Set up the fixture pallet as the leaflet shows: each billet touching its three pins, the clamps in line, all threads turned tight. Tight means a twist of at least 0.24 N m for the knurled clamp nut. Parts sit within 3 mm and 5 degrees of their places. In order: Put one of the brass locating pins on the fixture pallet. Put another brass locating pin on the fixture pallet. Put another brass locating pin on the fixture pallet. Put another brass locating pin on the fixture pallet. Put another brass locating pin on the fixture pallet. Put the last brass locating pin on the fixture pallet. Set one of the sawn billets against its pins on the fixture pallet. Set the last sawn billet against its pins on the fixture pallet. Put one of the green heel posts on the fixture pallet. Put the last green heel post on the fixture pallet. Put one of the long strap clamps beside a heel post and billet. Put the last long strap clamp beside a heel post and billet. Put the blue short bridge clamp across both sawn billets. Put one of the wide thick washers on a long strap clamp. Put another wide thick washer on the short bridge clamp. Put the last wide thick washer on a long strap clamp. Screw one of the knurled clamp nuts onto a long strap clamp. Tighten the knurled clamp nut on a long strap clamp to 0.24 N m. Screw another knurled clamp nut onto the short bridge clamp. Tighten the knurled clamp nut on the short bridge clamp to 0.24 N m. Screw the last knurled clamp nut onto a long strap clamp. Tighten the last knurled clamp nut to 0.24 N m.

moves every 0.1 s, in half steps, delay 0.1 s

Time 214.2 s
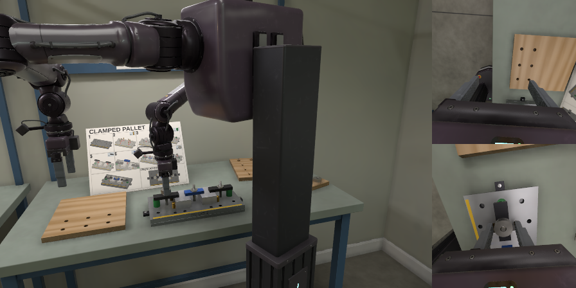C516 R455615490500600501456500590044e503507531 L393581442500600500475500597102e410493374

R504498499498392500500e498500498
R502498500498392500500e500500500
R502498500500392500500e500500498
R504498499500392500500e494500493
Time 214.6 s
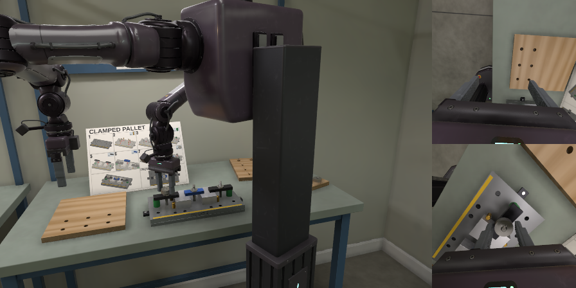C516 R455615490500600500404500529044e503506532 L393581442500600500475500597102e411493374

R503500497500390500500
R502500500500390500500
R502498500500400500500
R502498500500438500500
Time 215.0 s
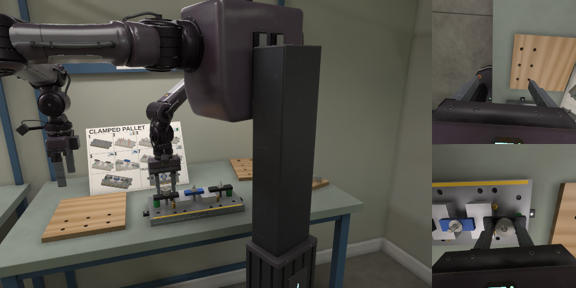C516 R455615490500600500413500450044e500500529 L393581442500600500475500597102e410493374

R504498501500478500500
hold
R504498499500502500460
R502498500500502500460
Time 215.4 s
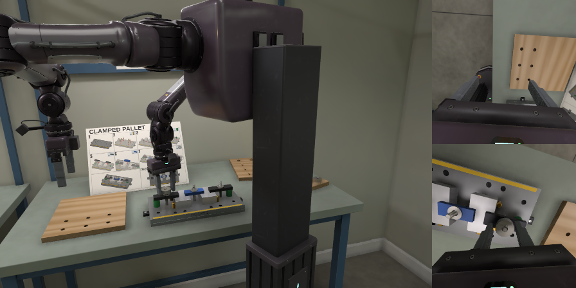C516 R455615490500600500418500442044e499499528 L393581442500600500475500597102e410493374

R502498500500500500460
hold
R504500499500500500463
hold
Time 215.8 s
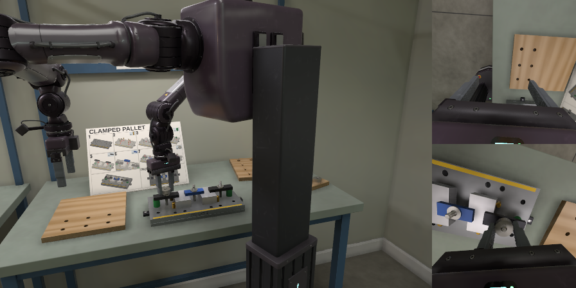C516 R455615490500600500418500442035e499499528 L393581442500600500475500597102e410493374

hold
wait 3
R506500501500546500500
R506500501500592500500
R506500501500608500500e522548518
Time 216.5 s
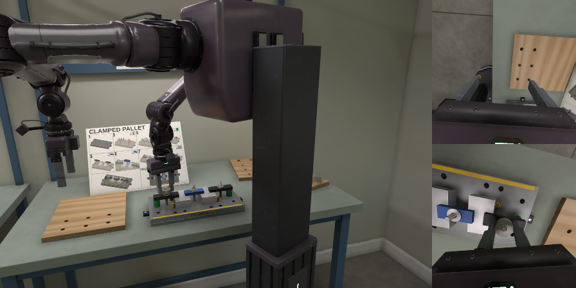C516 R455615490500600500407500463035e501503530 L393582442500600500475500597102e410493374

R504500499500610500500
R504500499500610500500
R504500499500610500500
R504500499500610500500
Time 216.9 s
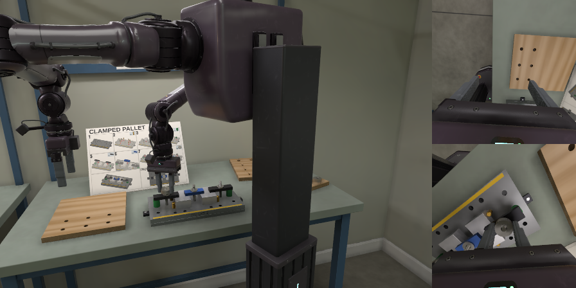C516 R455615490500600500410500543035e505512532 L393581442500600500475500597102e411493374

R504500499500610500500
R504500501500610500500
R502500502500610502500
R502500502500610502500e510522498
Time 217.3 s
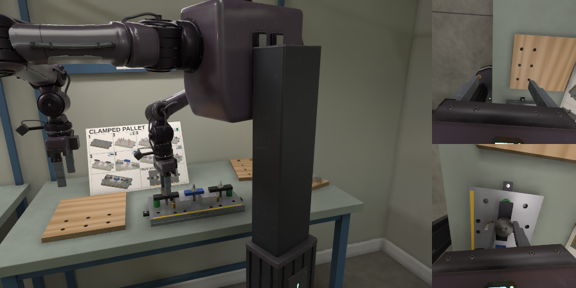C516 R455615490500600500472500596035e509520533 L393581442500600500475500597102e411493374

R502500502500608500500e503512495
R502500502500608500500e497502497
R502500502500610500500e497502497
R502500502500610500500e497500497
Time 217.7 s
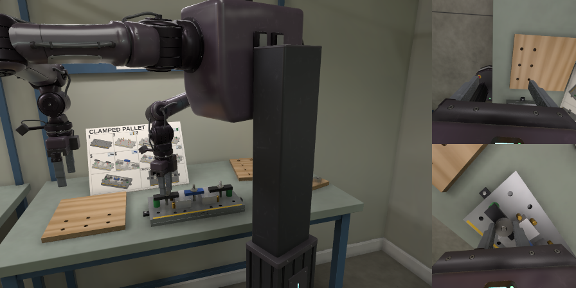C516 R455615490500600500552500585035e510521533 L393581442500600500475500597102e410493374

R503500503500608500500e495494497
R503500503500608500500e497500497
R505500503500610500500e498502498
R505500503502610500500e497500497
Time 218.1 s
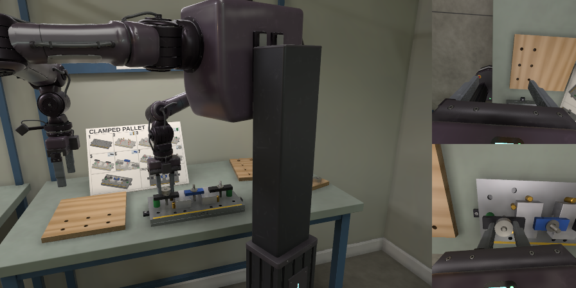C516 R455615490500600500598500519035e510521533 L393581442500600500475500597102e410493374

R505500503502610500500e499504496
R505500503500610500500e497500497
R505500503500608500500e496494499
R505500503500608500500e497500497
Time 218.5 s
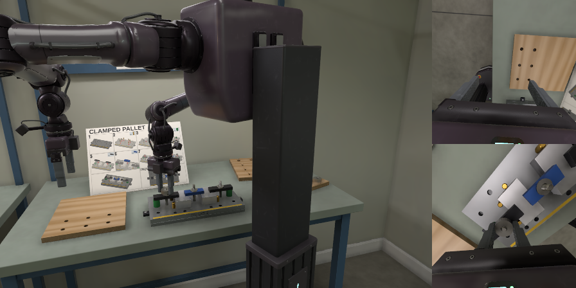C516 R455615490500600500580500440035e510521533 L393581442500600500475500597102e410493374

R507500503502608500500e497500497
R507500503500610500500e497502497
R507500503500610500500e497502497
R507500503500608498500
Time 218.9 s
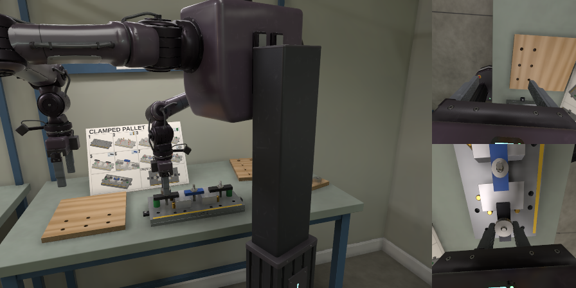C516 R454615490499600500509500400035e510522533 L393582442500600500475500597102e410493374

R506500501500600498510
R506500501500564500500
hold
hold
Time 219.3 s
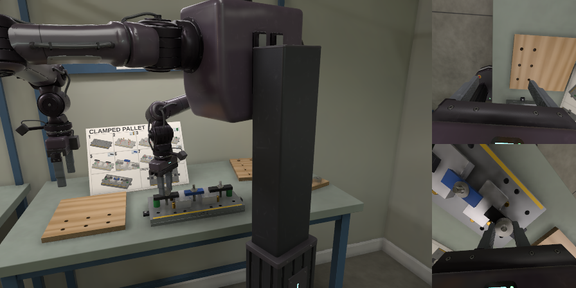C516 R455615490499600500452500412035e512526532 L393581442500600500475500597102e410493374

hold
hold
R502498500500492500500
R502498500500454500500e485480499
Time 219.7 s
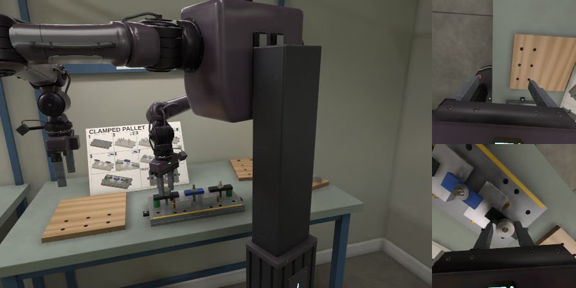C516 R455616490500600500453500412045e512526532 L393581442500600500475500597102e410493374

R502498498500414500500
R502498498500396500500
R504498499500392500500
R504498501500392500500e479460498
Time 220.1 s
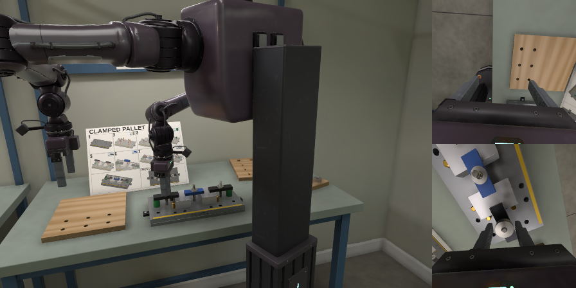C516 R455616490500600500515500401045e509519533 L393581442500600500475500597102e411493374

R502498502500392500500
R502498500500392500500
R503498497500392500500
R504498499500392500500
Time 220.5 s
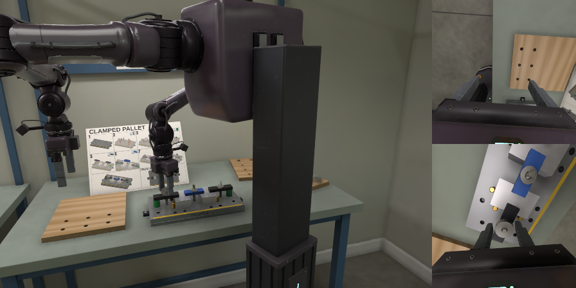C516 R455616490500600500583500444045e505511532 L393581442500600500475500597102e411493374

R502498502500392500500e489474494
R502498500500394500500e490486492
R504498499500394500500e495494495
R504498501500392500500e497500497
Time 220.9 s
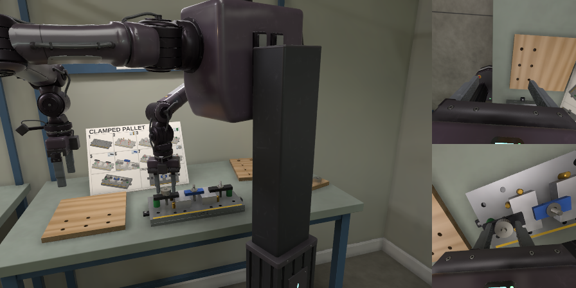C516 R455615490500600500597500522045e503507531 L393581442500600500475500597102e410493374

R502498500500392500500e500504498
R502500500500392500500e500502498
R504500499500392500500e497500497
R504498499500392500500e497500497
